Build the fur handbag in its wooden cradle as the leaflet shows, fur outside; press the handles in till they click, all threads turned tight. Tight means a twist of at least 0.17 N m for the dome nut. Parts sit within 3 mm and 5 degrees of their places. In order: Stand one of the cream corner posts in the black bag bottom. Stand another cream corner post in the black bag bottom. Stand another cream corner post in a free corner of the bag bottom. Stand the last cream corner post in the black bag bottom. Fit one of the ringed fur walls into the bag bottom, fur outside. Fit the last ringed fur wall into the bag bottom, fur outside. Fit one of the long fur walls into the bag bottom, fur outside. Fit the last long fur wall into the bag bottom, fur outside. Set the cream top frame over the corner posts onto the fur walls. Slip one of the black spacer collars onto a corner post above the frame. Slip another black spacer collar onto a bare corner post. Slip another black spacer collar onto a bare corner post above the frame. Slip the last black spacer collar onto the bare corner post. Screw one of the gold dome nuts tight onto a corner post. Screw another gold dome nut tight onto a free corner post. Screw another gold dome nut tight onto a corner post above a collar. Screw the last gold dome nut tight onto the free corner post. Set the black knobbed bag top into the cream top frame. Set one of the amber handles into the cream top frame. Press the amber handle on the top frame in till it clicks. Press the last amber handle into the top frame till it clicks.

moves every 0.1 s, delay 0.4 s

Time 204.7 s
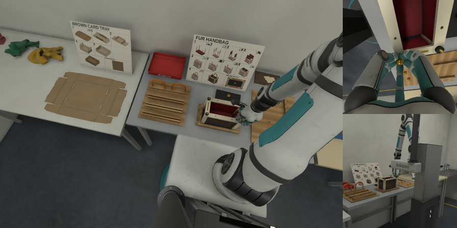C566 R594695326500600499600500507015t500486647i514495647m509512646r490514646l485496646e574538294

R501501499500552500500
R501501499500553500500
R501501499500553500500
R501501498500552500500
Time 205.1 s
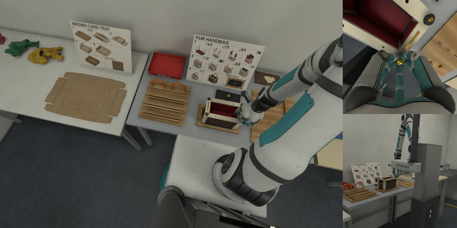C566 R594695326499600500576501435015t500486647i514496647m509512646r490514646l485496646e575538294

R501501498500551500500
R501501498500536500500
R501501498500516500500
hold
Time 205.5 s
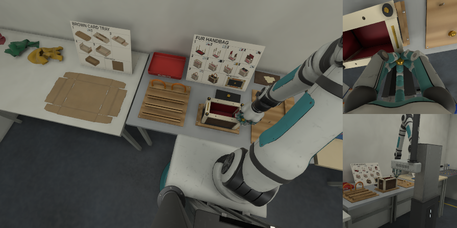C566 R594695326499600500508500400015t500486647i514496647m509513646r490514646l485496646e575538294

Rt499519488m484479481r519479481
Rt499517490i478510485m485481484r517481484l525504484
Rt500508496i490505494m493491494r508491494l512502494
Rt500499500i500501500m500499500r500499500l501500500
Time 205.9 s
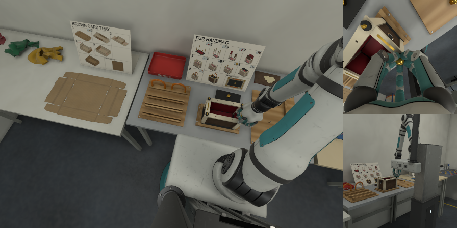C566 R595695326499600501466501406015t500486647i514496647m509513646r490514646l485496646e575538294

Ri501500500m501500500r499500500l499500500
Rm501500500
R500501499t500500499i501500499m500501499r500500499l500500499
Rt500499499i502500499m501501499r500501499l499499499
Rt500493499i506498499m503505499r498505499l496498499
Ri506498500m504505500r497505499l495497499
Rt500495500i504498501m503504501r498504500l496498500
R500499499500499500500t500499501i501499501m501501501r500500501l499499501
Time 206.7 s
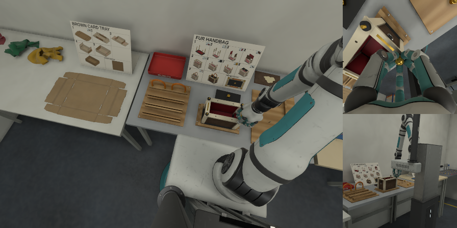C566 R594696326499600501466501406019t500484647i516495647m510514646r488515647l483495647e575538294

R500499499500484500500
R500499499499462499500t500501500m499499500
R500499499499450499500
R499499499500448500500
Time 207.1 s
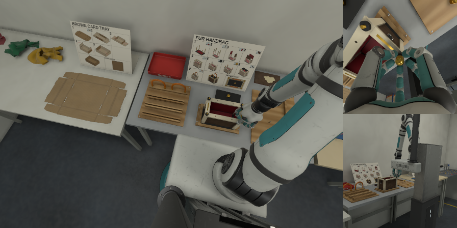C566 R594696326499600501466500406030t500477646i521493646m513519646r486519646l479493646e575538294

R500499498500448500500
R500500498500448500500
R500500499500448500500
R500499499500448500500
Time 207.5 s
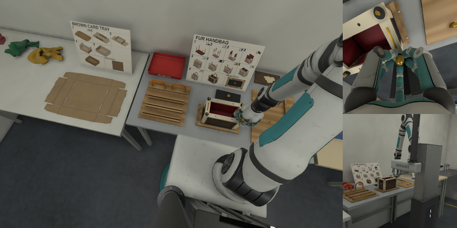C566 R594696326500600499513499401029t500478647i521493647m513518646r487518647l479493647e574538294

R500499499500448500500
R500499499500449501500
R500500499500449501500
R501500499500448500500
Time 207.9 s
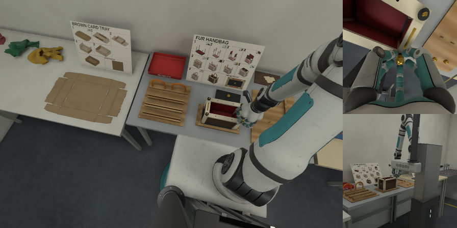C566 R594696326501600500579499439028t500478646i521493647m513518646r487518647l479493647e574538294

R501499498500448500500
R500499498500448500500
R500499499500448500500
R500500499500448500500
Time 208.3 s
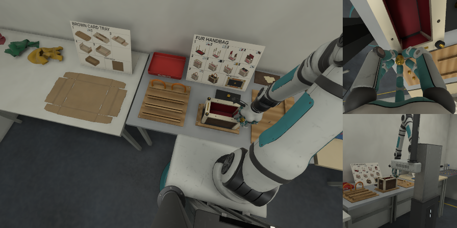C566 R594696326500600500599500513028t500478646i521493647m513518646r487518647l479493647e574538294

R500500499500448500500
R500499499500448500500
R500499499500449500500
R500499499500449500500
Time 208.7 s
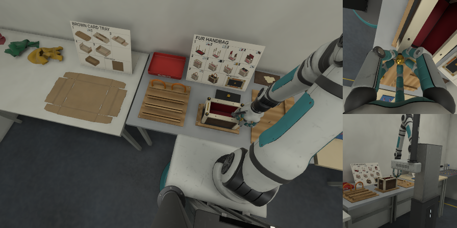C566 R594696326500600500561500579028t500478646i521493647m513518646r487518647l479493647e574538294

R500499499500448500500
R501499499500448500500
R501500499500448500500
R500500499500448500500
